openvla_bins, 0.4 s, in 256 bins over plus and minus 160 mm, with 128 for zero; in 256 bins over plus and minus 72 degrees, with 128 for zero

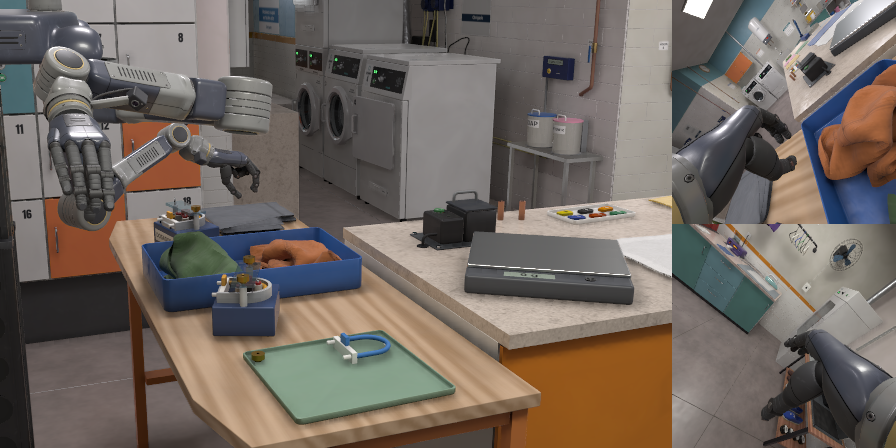R -318 -21 1141, 10 99 -7, 42 -11 -90, 96, tips 15 -12 123, 21 106 124, 4 106 125, -13 107 122, -28 104 102. L -235 -88 2240, 30 82 49, -87 44 -22, 28, tips 15 -26 124, 24 -68 126, 6 -69 125, -10 -40 67, -22 -39 60. Base. Camera 699, 1 -97 -26

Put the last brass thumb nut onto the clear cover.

128 128 128 128 128 128 255 128 128 128 128 128 128 128 128 128 128 128 128 128 128 128 185 145 55 136 155 118 74 128 128 128 128 128 128 128 128 128 128 128 128 128 128 128 128 128 128
